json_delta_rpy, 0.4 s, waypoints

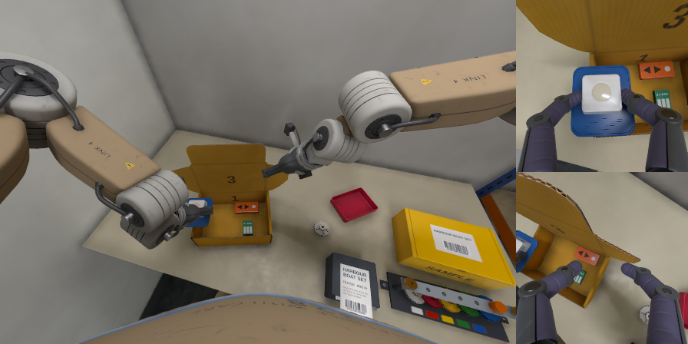R 425 -55 242, 40 33 -85, 43 -89 -15, 50, tips 0 -34 146, 0 33 146. L 357 187 148, 54 0 -84, 0 -100 1, 45, tips 0 30 146, 0 -31 146. Base. Head 0 52. Camera 93 0 662, 62 0 -79, 0 -100 0

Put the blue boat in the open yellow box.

{"right": {"position": {"x": -0.2, "y": -1.3, "z": 1.3}, "grip": 0.40, "thumb": {"thumb_x": 0.0, "thumb_y": -0.2, "thumb_z": 0.0}, "index": {"index_x": 0.0, "index_y": 0.8, "index_z": 0.0}}, "left": {"position": {"x": 3.2, "y": -57.3, "z": -56.3}, "rotation": {"roll": 0.5, "pitch": 0.9, "yaw": 1.5}, "grip": 0.24, "thumb": {"thumb_x": 0.0, "thumb_y": -17.3, "thumb_z": -4.8}, "index": {"index_x": 0.0, "index_y": 26.0, "index_z": -8.0}}}
